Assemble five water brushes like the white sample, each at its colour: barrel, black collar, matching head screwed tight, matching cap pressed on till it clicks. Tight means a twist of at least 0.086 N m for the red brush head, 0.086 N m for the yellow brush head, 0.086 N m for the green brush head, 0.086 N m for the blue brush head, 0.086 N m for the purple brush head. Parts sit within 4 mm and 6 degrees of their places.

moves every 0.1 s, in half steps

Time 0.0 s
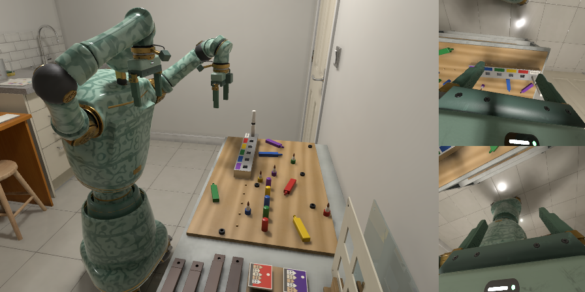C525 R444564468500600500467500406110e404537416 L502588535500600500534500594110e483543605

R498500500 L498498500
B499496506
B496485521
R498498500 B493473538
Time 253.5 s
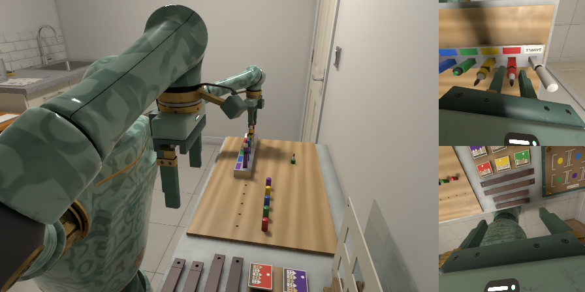C525 R486564349500600500480500402110e453537291 L536617545500600500545500589030e468584536

L498498500500390500500
L498498500498390500500
L500500500498390500500
L500500500500390500500
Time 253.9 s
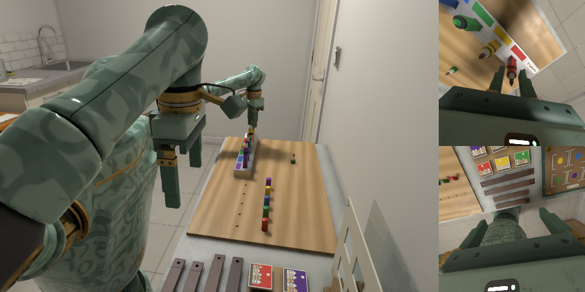C525 R486564349500600500480500402110e453537291 L537616545500600500456500590030e468584536

L498498500500388502500
L498498500498388500500
L500498500498390500500
L498498500500398500500
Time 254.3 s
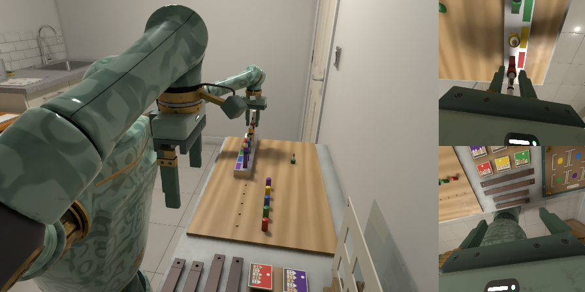C525 R486564349500600500480500402110e453537291 L537616545500600499404500527030e468584536

L498498498500434500500
hold
hold
hold
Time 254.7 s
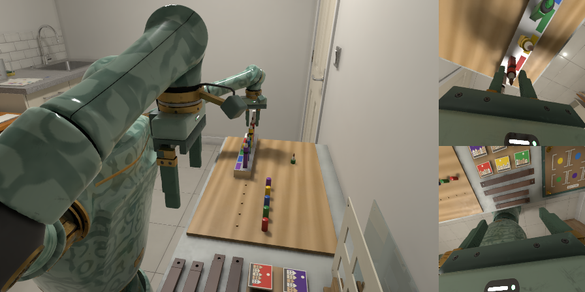C525 R486564349500600500480500402110e453537291 L536616545500600500400500498030e468584536

L500500500500500500483
hold
hold
hold
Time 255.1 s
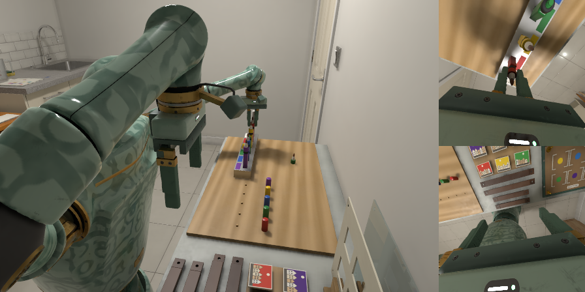C525 R486564349500600500480500402110e453537291 L536616545500600500400500498018e468584536

L498498500500526500494
L498500500500570500500
L500500500500600500500
L500500500502608498500
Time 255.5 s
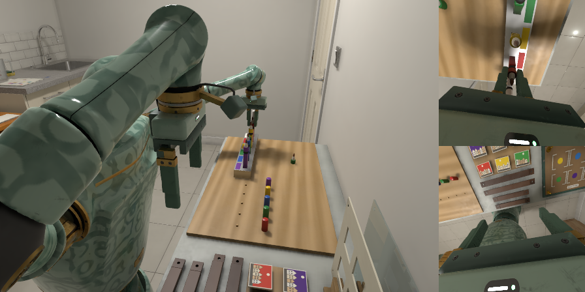C525 R486564349500600500480500402110e453537291 L536616545499600500409500542018e468584536

L500500500502608498500
L500500500500610498500
L500500500500612500500
L500500500500610500500
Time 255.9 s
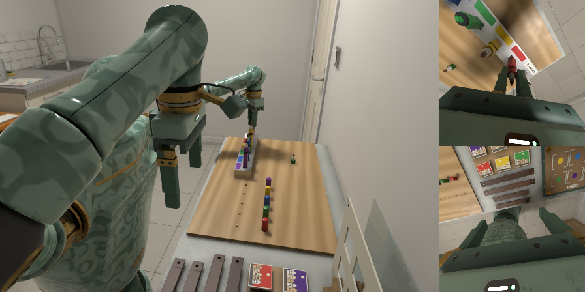C525 R486564349500600500480500402110e453537291 L536616545499600500470500595018e468584536

L500500500500610498500
L498500500500612498500
L498500500502610498500
L500500500502610500500
